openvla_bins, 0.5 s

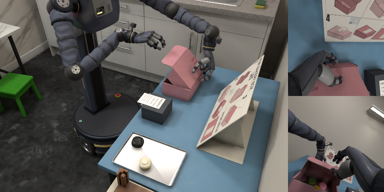R 86 -256 1345, 77 58 24, 52 -37 -77, 20, tips 15 29 124, 23 65 126, 6 64 125, -10 40 66, -21 39 59. L 279 -106 1344, -70 71 10, -70 -65 -30, 48, tips 15 -15 124, 24 -78 126, 6 -78 125, -10 -40 66, -22 -39 59. Base. Camera 890, -3 -77 -64

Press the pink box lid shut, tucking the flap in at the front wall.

130 126 131 123 122 128 53 128 128 128 128 128 128 128 128 128 128 128 128 128 128 128 128 129 128 128 128 128 127 128 128 128 128 128 128 128 128 128 128 128 128 128 128 128 128 128 128
